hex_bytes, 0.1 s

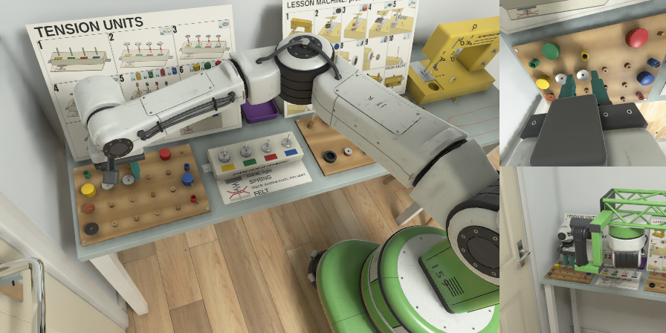R -196 667 395, 0 100 0, 94 0 35, 32. Base. Camera 704, 10 83 54, 99 -12 0

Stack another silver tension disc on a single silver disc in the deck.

801800832800800800A89800800800
